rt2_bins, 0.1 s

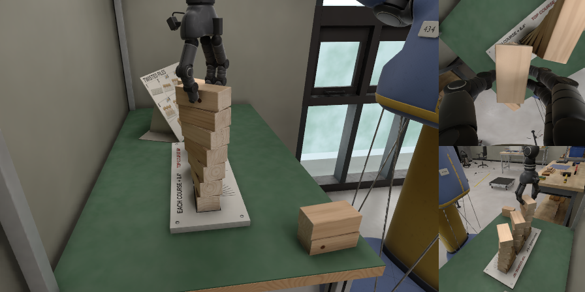R 792 -83 327, -1 -1 -100, -77 -64 1, 55, tips 0 -39 177, 15 38 178, -15 38 178. Base. Camera 961 539 486, -29 -86 -43, -95 32 0

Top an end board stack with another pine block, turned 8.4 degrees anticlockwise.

0 128 128 128 128 128 128 160 128 115 130 128 139 130 128 139 130 128 128 128
